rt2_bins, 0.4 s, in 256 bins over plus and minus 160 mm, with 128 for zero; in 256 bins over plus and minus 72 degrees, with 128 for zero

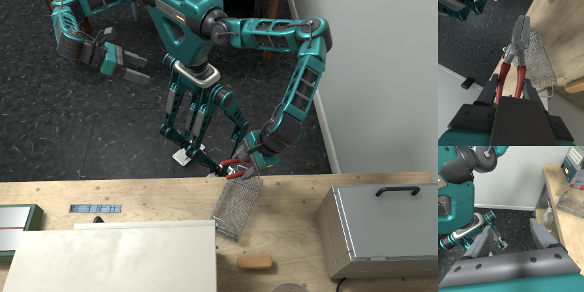R 336 135 241, -66 49 -57, 53 84 11, 78. L 340 550 151, 25 -35 -90, 43 88 -22, 54. Camera 714 815 923, -41 -39 -83, -69 73 0

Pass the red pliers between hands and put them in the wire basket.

0 129 159 113 140 167 110 43 130 43 153 106 108 119 136
